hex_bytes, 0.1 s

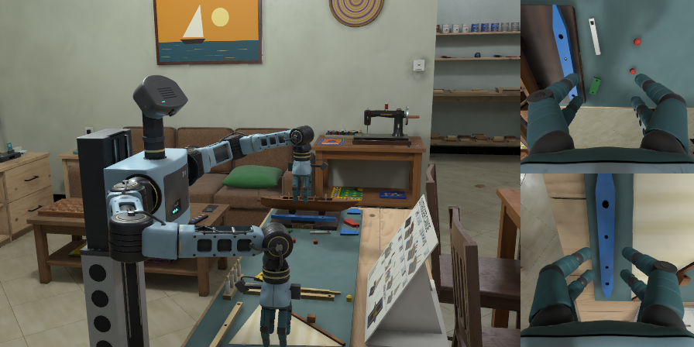R 25 623 1086, 0 100 0, 19 0 98, 39, tips 19 -28 131, 19 27 131, -19 28 131, -19 -27 131. L 141 526 1882, 0 100 0, -20 0 -98, 74, tips 19 45 131, 19 -45 131, -19 -45 131, -19 45 131. Base. Camera 687, 0 23 97, 100 2 0

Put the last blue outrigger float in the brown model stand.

7FF80486C800800800A67800800800800800800800800800800800800800800800800800800559800800800800800800800800800800800800800800800
